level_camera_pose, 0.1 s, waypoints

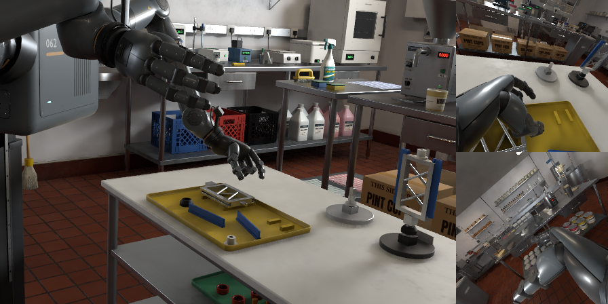R -19 80 758, 96 26 6, 6 3 -100, 96, tips 17 -13 122, 29 106 123, 6 107 125, -18 107 121. L 89 428 1446, 37 66 -66, -77 -18 -61, 33, tips 17 -12 124, 27 -80 125, 6 -44 74, -13 -40 67. Base. Camera 528, 2 25 97, 100 -7 0
R495520439596526506506503400096t500500500i500500500m500500500r500500500 L522607611537566434423482439033t500500500i500500500m500500500r500500500 B500500500

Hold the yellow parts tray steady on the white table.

L487611614527576442417488446033
